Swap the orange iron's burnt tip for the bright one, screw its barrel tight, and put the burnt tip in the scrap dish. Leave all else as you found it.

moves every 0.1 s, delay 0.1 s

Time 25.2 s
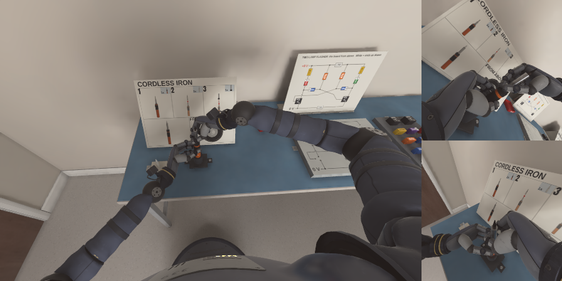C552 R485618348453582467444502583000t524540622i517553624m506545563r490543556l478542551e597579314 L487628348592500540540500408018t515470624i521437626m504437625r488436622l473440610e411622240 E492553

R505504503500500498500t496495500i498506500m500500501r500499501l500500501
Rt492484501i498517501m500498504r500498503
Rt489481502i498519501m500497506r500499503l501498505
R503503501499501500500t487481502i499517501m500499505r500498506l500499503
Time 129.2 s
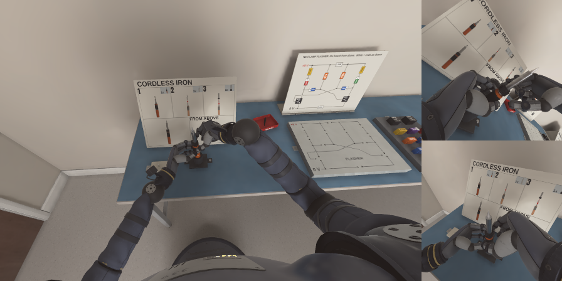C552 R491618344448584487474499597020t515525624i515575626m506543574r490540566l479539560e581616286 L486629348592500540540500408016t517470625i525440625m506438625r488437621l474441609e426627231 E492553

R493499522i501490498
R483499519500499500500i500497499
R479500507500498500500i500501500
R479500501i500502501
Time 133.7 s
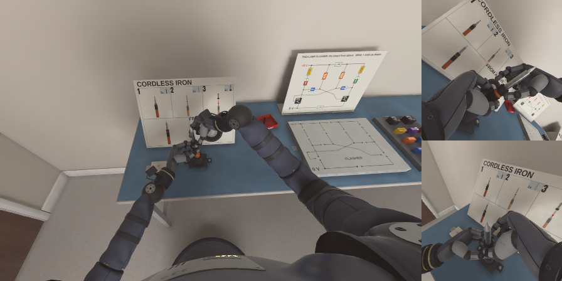C552 R482618350452584477458501591025t513516625i515569625m506543574r490540566l479539560e574613296 L486628348591500541541500409015t516469624i519439625m505437625r489436621l473440609e427628231 E492553

R510500477500499500500t502511499
R520499482t501504499
R520499492500498500500t499499500
R519499500
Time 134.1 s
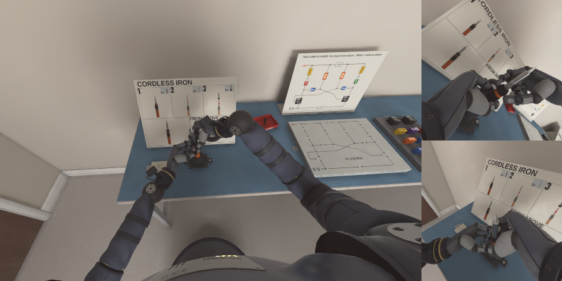C552 R485618344452584476457501590015t516527624i515571626m506544575r490540566l479539560e578614292 L486628348591500540540500409015t516469625i519439625m505437625r489436621l473440609e427628231 E492553

R517500504500499500500t499497500i499494499
R504500512i500489499
R489499521500499500500t500499500i501489499
R480500516500499499500i500495499
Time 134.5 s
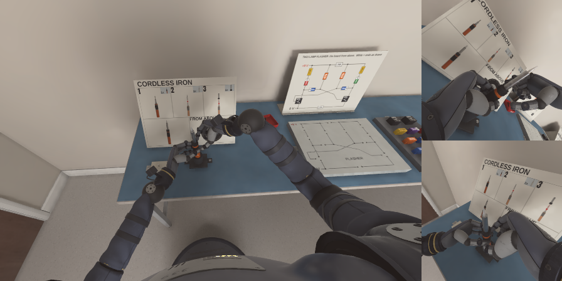C552 R490618348452584476456500590017t515524624i515569625m506543574r490540566l479539560e580612295 L486628348591500541541500409015t516469625i519439625m505437625r489436621l473440609e427628231 E492553

R478501503500499499500i500501500
R478501496500499500500
R480501495500499500500t503508500 Lr500505498l499502500
R494501487t503511499
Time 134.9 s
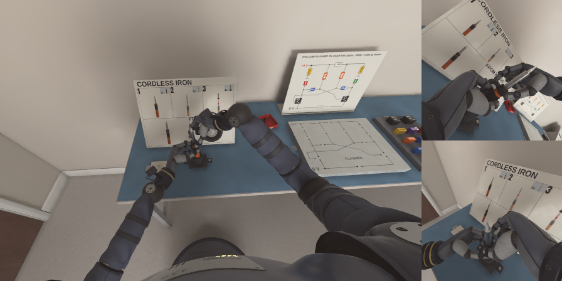C552 R482618350453584474454501589025t513516625i515568625m506543574r490540566l479539560e575612297 L486628348591500541541500409015t516468625i519439625m505437625r489435621l473440609e427628231 E492553

R511500478501499500500t502511499
R520499483t501504499
R520499493t500499500
R519499501500499500500t499497501
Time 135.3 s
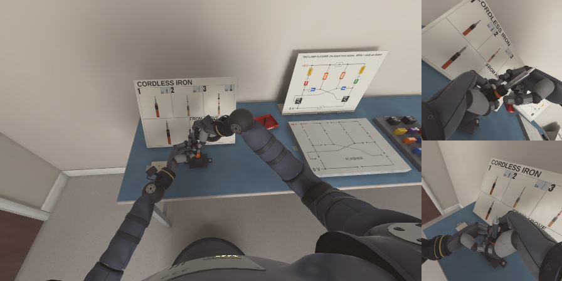C552 R486618344453585474453500588016t516527624i515573626m506544575r490540566l479539560e580613293 L486628348591500540540500409016t516469625i519439625m505437625r488435620l472440609e427628231 E492553

R518499505 Lt503471488i501519492r500504499l500503499
R504500513499498500500t499499500i500490499
R488500520i500490499
R479500514500499499500i500496500
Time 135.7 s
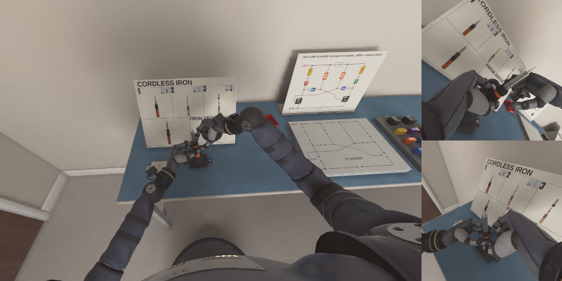C552 R489618349453584473451501587017t515524625i515570625m506543574r490540566l479539560e580611296 L486628348591500541541500409015t516468624i519439625m505437625r488435620l472440609e427628231 E492553

R478501502500499499500i499500500
R478501496i500502500
R480501495501499500500t504508500
R494501486t503511499
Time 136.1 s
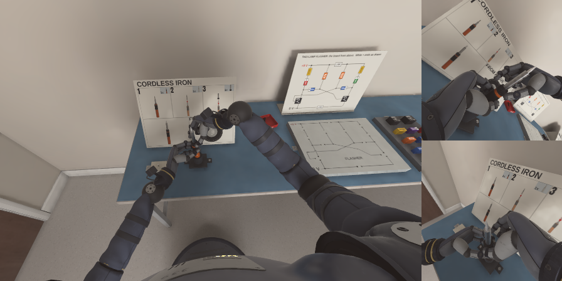C552 R481619350454584472449502586025t514516625i515569625m506543574r490540566l479539560e573611299 L486628348591500541541500409015t516468624i519439625m505437625r488435620l472440609e427628231 E492553

R512500478t502511499
R521499484500499500500t500504499
R520499494t499499500
R519499502500499500500
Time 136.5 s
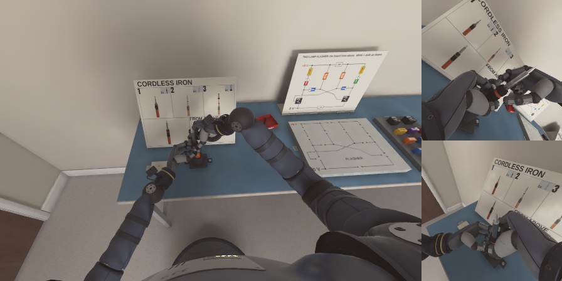C552 R486619344455584471448501585016t516527624i515573626m506544575r490540566l479539560e580612294 L486628348591500540540500409015t516469624i520439625m505437625r488435620l472440609e427628231 E492553

R518499505500499500500i499494499
R505499514i500490499
R487500520500499500500i501489498
R478500514500498499500i501495499
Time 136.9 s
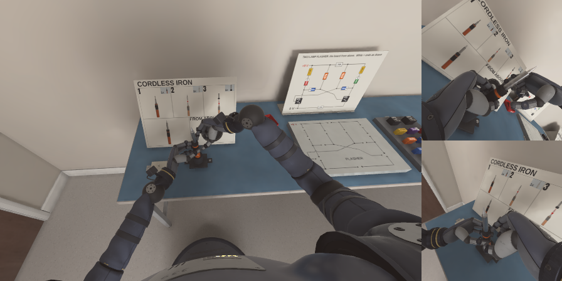C552 R491618347455584471447501585018t515525624i515571626m506543574r490540566l479539560e583611295 L486628348591500540540500409015t516469624i520439625m505437625r488435620l472440609e427628231 E492553

R477500501i499500500
R478500495500499500500i500502501
R480501494t505508500
R493500491t507512499i500501500
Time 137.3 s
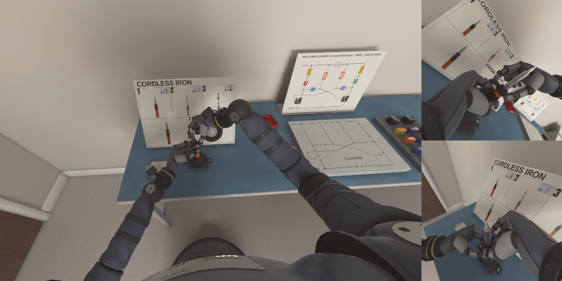C552 R482619350456585469445502583026t510515625i515568625m506543574r490540566l479539560e575610300 L486628348591500541541500409015t516468624i519439625m505437625r488435620l472440609e427628231 E492553

R510500488501500500500t505513499
R515499492t503510499
R511499499t500502500
R504499503t498497500 Lt502472489i500520492m499507498
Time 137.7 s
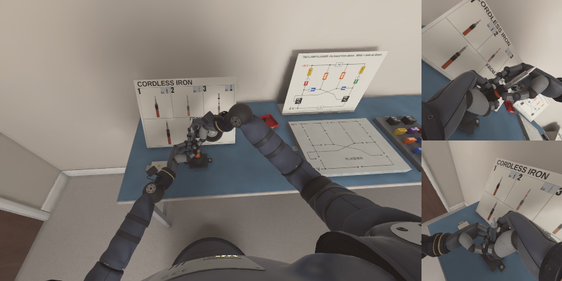C552 R484619347456585470445501583013t518529624i515569625m506543574r490540566l479539560e578611297 L486628348591500541541500409015t516468624i520439625m505437625r488435620l472440609e427628231 E492553

R500500503
Rt498497500
Rt498498500 L496500498
Rt499499500
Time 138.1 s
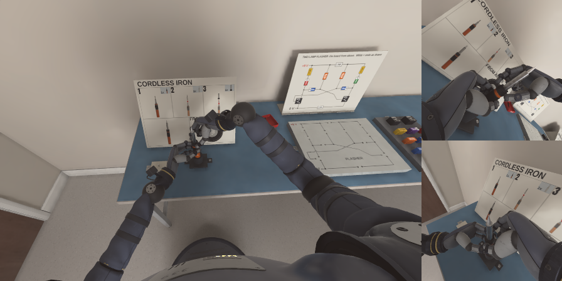C552 R486619348456585469445501583017t516525624i515569625m506543574r490540566l479539560e579610297 L486628348591500540540500409015t515469624i519439625m504437625r488435620l472440609e427628231 E492553

hold
hold
R500499500t500505500i500496500
R502499500
Ri500496500
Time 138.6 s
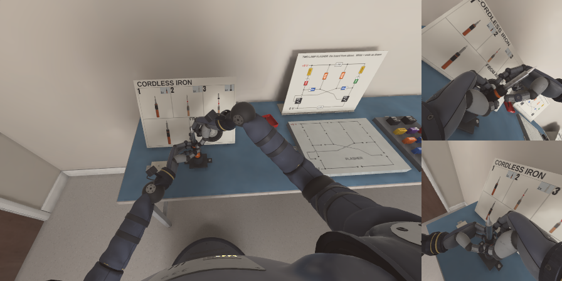C552 R486619348456584469444501583017t515524624i515569625m506543574r490540566l479539560e579610297 L486628348591500540540500409015t515469624i518439625m504437625r488435620l472440609e427628231 E492553

R500500500500499500500t500499500i500495500
hold
R499499499500500500500t500498500i500495500
Rt501506499i501495499 Lt501472489i502520491m500507497
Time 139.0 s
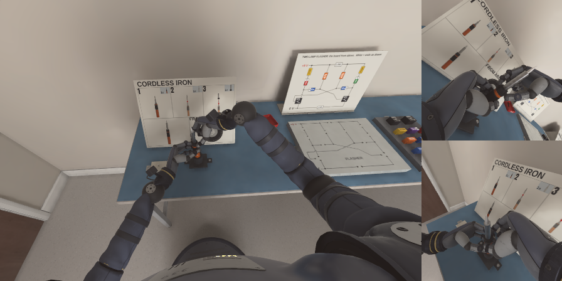C552 R486619348456584469444501583013t515526624i515564626m506543574r490540566l479539560e579610297 L486628348591500540540500409015t515469624i518439625m504437625r488435620l472440609e427628231 E492553

Rt501516496i502486495m500500497r500500497l500500498
Rt503525493i504478491
Rt502525492i504476490m500500497r500500497l501500497
Rt503525491i504476490m500500497r500500497l501501497
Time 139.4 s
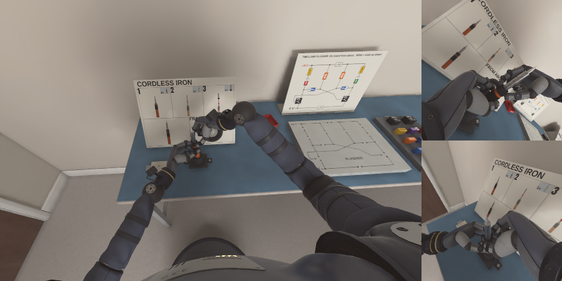C552 R486619348456584469444501583010t515528624i516562625m506543572r490540564l479539558e579610297 L486629348591500540540500409015t516469624i523440625m504438625r488435620l472440609e427628231 E492553

Rm500500497r500500497
Rm500500497r500500497l500500498
Rm500500497r500500497l500500498
hold
R499499499500501500500t503524492m500500497r500501497l500501498 Lt501472489i497519492r500503499l501502500
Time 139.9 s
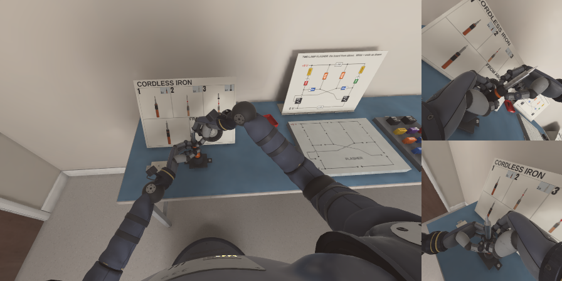C552 R486619348456584469444501583009t514529624i515562625m506544568r490540560l479539555e579610297 L486629348592500540540500408015t516469624i523440625m504438625r488435620l472440609e426628231 E492553

R500499499500508500500
R500499498501515500500m500500497l500501498
R500500497501517500500
R500500497501518500500t505524491m500501498r500501499l500501499
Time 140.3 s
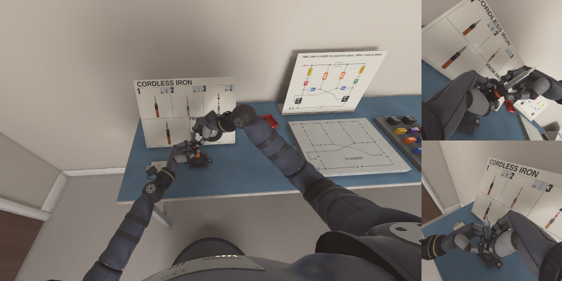C552 R486619348453584474454501589009t514529624i516562625m506544565r490541557l479540552e579612295 L486629348592500540540500408015t516469624i523439625m504438625r488435620l473440609e426627231 E492553

R499500496501518500500
R498500496501518500500
R498500496501518500500t506523492r499501499
R498500496501518500500
